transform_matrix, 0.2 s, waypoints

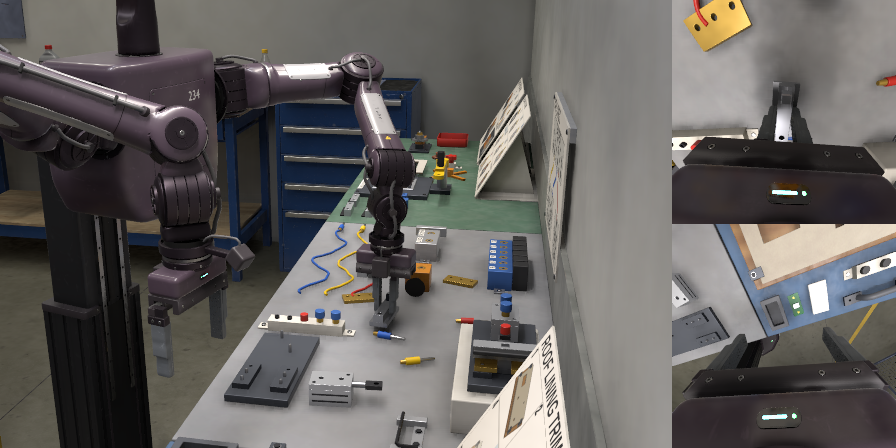R 385 -342 211, 0 0 -100, 0 -100 0, 110. L 423 249 41, 0 0 -100, 100 10 0, 20. Base. Camera 971 -1124 694, -41 86 -31, 90 43 -1
right matrix: 1.000 0.000 -0.003 0.385 0.000 -1.000 0.001 -0.342 -0.003 -0.001 -1.000 0.211; gripper: 0.110
left matrix: -0.098 0.995 -0.003 0.423 0.995 0.098 -0.003 0.249 -0.003 -0.003 -1.000 0.041; gripper: 0.020
base: 0.000 0.000 0.000

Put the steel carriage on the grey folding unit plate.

right matrix: 1.000 0.000 -0.002 0.384 0.000 -1.000 0.001 -0.342 -0.002 -0.001 -1.000 0.211
left matrix: 0.004 1.000 0.000 0.419 1.000 -0.004 -0.002 0.238 -0.002 0.000 -1.000 0.080; gripper: 0.000
